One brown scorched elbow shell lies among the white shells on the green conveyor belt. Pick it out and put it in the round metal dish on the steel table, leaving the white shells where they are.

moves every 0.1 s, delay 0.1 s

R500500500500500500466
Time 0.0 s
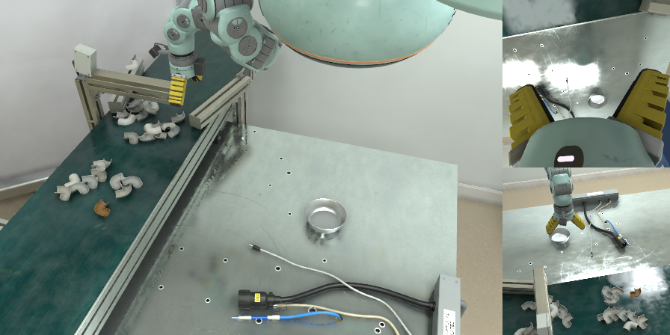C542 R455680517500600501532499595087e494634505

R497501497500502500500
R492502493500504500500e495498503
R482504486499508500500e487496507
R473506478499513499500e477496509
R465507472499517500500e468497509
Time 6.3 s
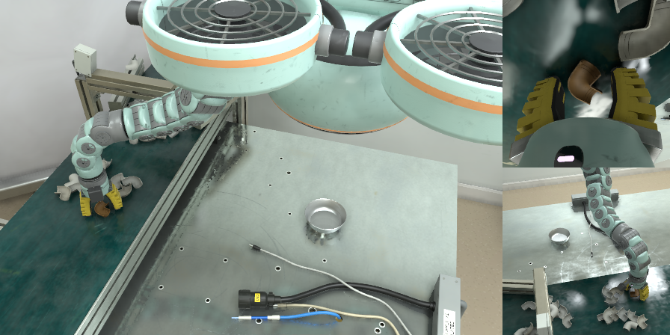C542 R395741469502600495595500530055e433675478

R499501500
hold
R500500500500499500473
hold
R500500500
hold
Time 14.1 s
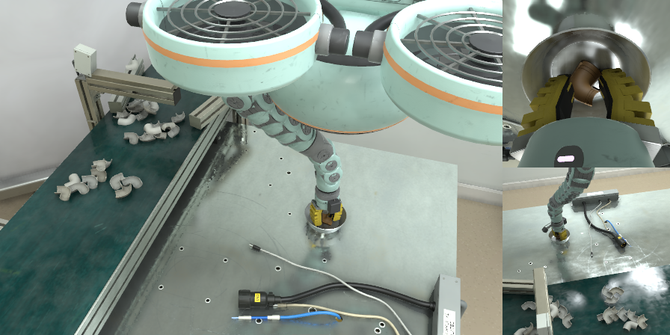C542 R551772488502600495595500531031e524688483

R500500499500501500515
hold
R500500500500500500500
hold
hold
hold
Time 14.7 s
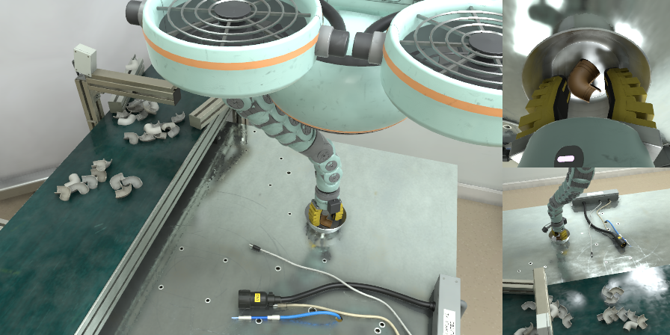C542 R551772488502600495595500531046e524688483

R500499499
R501496500
R502490500
R502482502501500500500
R501474501
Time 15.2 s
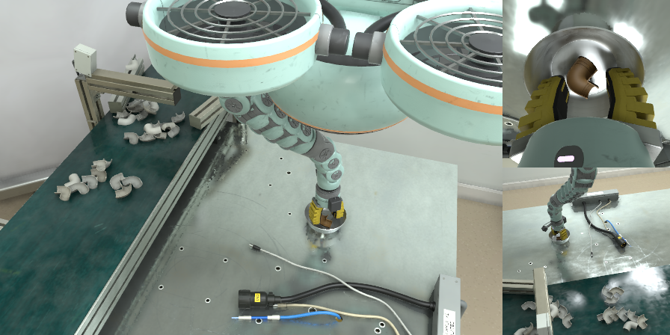C542 R552768488502600495595500530046e524687476

R499467502e507479468
R498461503501500501500e508475473
R498460502e506474478
R498464501e502479484
R499473501e500486490
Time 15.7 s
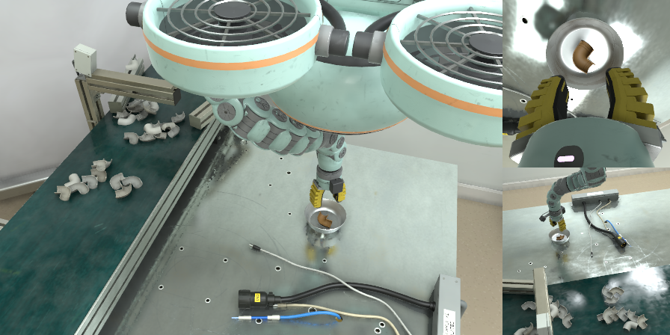C542 R551749488503600495595499531046e526676463

R500483500e499492494
R501492500
hold
hold
R500500500500500501500
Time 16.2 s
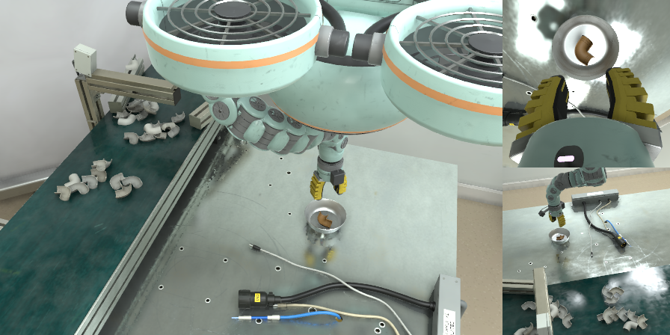C542 R551745488502600495595500530046e526674462

hold
hold
hold
hold
hold
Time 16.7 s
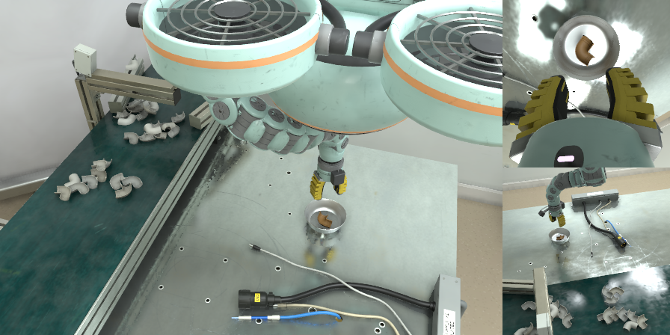C542 R551745488501600495595500530046e526674462

hold
hold
hold
hold
hold
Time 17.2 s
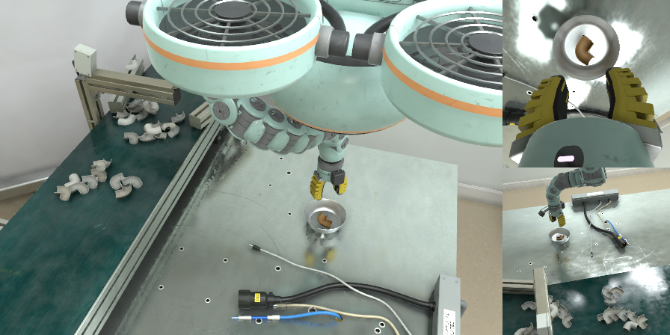C542 R551745488501600495595500530046e526674462

done
